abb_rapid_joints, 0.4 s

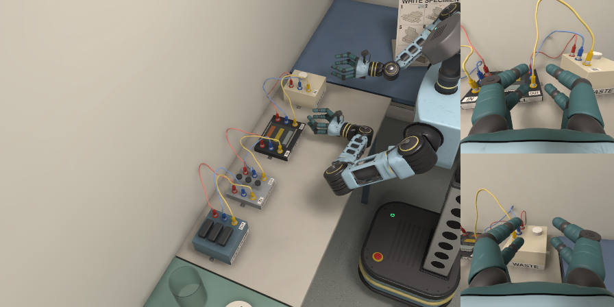R joints 39 85 -80 133 -54 -52 -148, 498 -275 181, 99 12 -2, 12 -99 0, 46, tips 19 -31 131, 19 31 131, -19 31 131, -19 -31 131. L joints 54 17 -105 100 -40 -84 -164, 508 -34 100, 99 -15 -2, -15 -99 0, 25, tips 18 21 131, 19 -21 131, -19 -21 131, -19 20 131. Torso joints 683. Base. Camera 1 1263 1615, 38 -51 -77, -88 -45 -13
T_ROB_R: MoveAbsJ [39.2,85.0,-80.5,132.8,-53.5,-52.5,-147.8], vmax, fine, tool0;
T_ROB_R: g_MoveTo 45.6;
T_ROB_R: Set_thumb [18.7,-31.0,131.3];
T_ROB_R: Set_index [18.6,30.8,131.2];
T_ROB_R: Set_middle [-18.6,31.0,130.9];
T_ROB_R: Set_ring [-18.6,-31.0,131.1];
T_ROB_L: MoveAbsJ [54.0,16.8,-104.9,99.7,-40.2,-84.5,-164.1], vmax, fine, tool0;
T_ROB_L: g_MoveTo 25.2;
T_ROB_L: Set_thumb [18.4,20.6,131.4];
T_ROB_L: Set_index [18.6,-20.8,131.1];
T_ROB_L: Set_middle [-18.6,-20.9,130.9];
T_ROB_L: Set_ring [-18.6,20.5,131.4];
Set_torso [682.5];
Set_base [0.0,0.0,0.0];

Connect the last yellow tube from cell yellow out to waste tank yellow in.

T_ROB_R: MoveAbsJ [38.8,88.2,-80.4,133.9,-55.3,-52.0,-145.1], vmax, fine, tool0;
T_ROB_R: Set_thumb [18.7,-31.1,131.2];
T_ROB_R: Set_index [18.6,31.3,131.0];
T_ROB_R: Set_middle [-18.6,31.2,130.8];
T_ROB_R: Set_ring [-18.6,-31.1,131.1];
T_ROB_L: MoveAbsJ [54.0,16.8,-104.9,99.7,-40.2,-84.5,-164.2], vmax, fine, tool0;
T_ROB_L: g_MoveTo 25.0;
T_ROB_L: Set_thumb [18.4,20.4,131.4];
T_ROB_L: Set_index [18.6,-20.5,131.0];
T_ROB_L: Set_middle [-18.6,-21.3,130.8];
T_ROB_L: Set_ring [-18.6,20.6,131.4];
Set_base [0.0,0.1,0.0];
